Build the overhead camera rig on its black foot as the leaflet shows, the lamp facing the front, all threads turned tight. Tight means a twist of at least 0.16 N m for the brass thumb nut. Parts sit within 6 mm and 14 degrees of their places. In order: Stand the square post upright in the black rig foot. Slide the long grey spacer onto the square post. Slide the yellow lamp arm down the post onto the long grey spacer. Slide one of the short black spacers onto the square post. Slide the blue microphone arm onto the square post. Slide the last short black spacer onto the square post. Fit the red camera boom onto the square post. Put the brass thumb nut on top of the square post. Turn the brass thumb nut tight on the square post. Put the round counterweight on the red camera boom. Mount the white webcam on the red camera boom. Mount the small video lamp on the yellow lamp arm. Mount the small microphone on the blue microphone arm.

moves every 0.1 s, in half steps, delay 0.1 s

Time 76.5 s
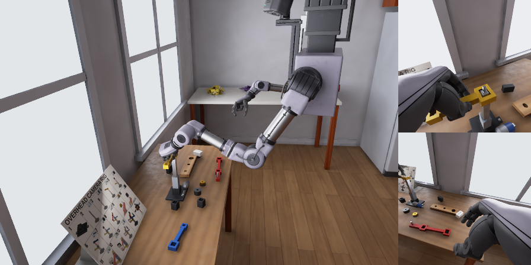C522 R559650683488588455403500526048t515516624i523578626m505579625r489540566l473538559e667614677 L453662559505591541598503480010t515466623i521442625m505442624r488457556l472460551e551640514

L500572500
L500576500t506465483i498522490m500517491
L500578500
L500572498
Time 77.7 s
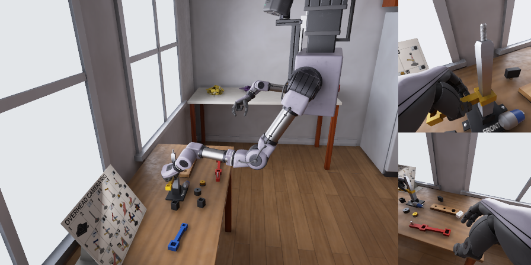C522 R559650683488588455403500526048t515516624i523578626m505579625r489540566l473538559e667614677 L453690559505591541598504480010t515467624i521442625m505442624r488457556l472460551e554642515

hold
hold
L500502500t502482494i499511496m500508496
Lt500500501i500500501m500500499
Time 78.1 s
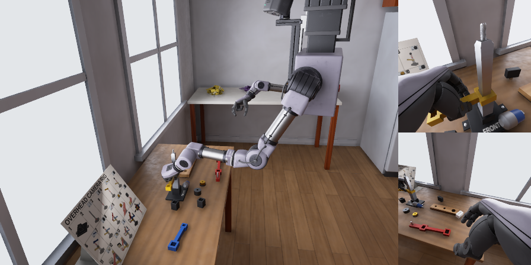C522 R559650683488588455403500526048t515516624i523578626m505579625r489540566l473538559e667614677 L453690559505591541598504480010t515467624i521442625m505442625r488457556l472460551e554642515

Lt500501500i500499500m500499500
hold
Lt500500499i500499499m500499500
hold
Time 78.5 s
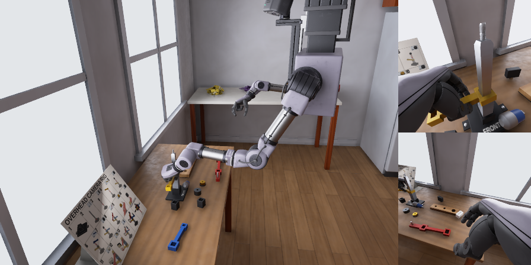C522 R559650683488588455403500526048t515516624i523578626m505579625r489540566l473538559e667614677 L453691559505591541598503480015t515469624i522440625m505440625r488457556l472460551e554642515

Lt500503500i500496500m500496500
Lt500504500
hold
Lt500501500i500498500r500502504l500501504
L500496498t500502500i500496500m500496500r500501505
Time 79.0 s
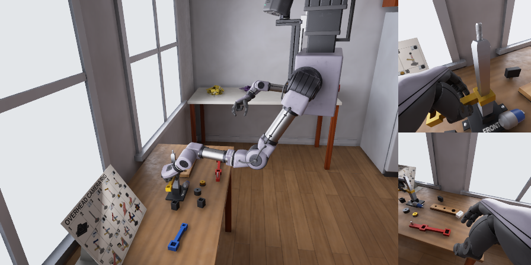C522 R559650683488588455403500526048t515516624i523578626m505579625r489540566l473538559e667614677 L453691559505591541598503480022t515473624i522436625m505436625r488457556l472460551e554642515

L499488494t500504500i501494500m500494500r500500506l500501505
L500476488r500501506l500501504
L501464484500496500500l500501504
L510464480500490500500r500502504
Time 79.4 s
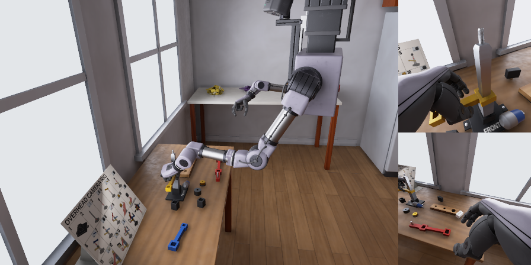C522 R559650683488588455403500526048t515516624i523578626m505579625r489540566l473538559e667614677 L453688558505591541598504480030t515476624i522431625m505431625r488458562l473462556e554642514

L525470479500484500500m500499500
L541482482500476498500t500504500i500496500m500496500l500500501
L552494486502468498500t500507500i501493500m500493500
L553502489502464498500t500509500i501491500m500491500
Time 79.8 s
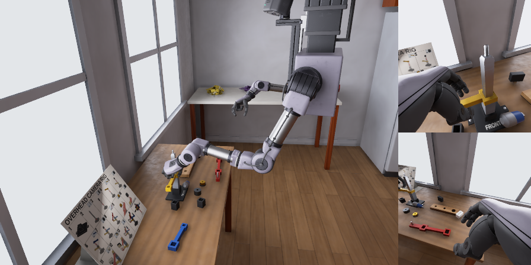C522 R559650683488588455403500526048t515516624i523578626m505579625r489540566l473538559e667614677 L458682553501591542600503491033t515477624i523429625m505429625r489460566l473462559e561646511

L550506488500462498500
L541508488500462500500
L535510489500462500500
L531512488500464500500
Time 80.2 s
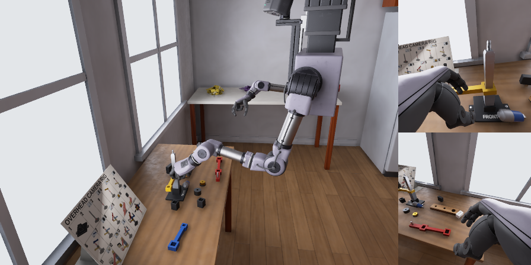C522 R559650683488588455403500526048t515516624i523578626m505579625r489540566l473538559e667614677 L467683551490591541598503518050t515486624i523421625m505420625r489460566l473462559e575650514

L523514488500462498500
L517518489500462498500
L511522488500462500500
L505524487500462500500
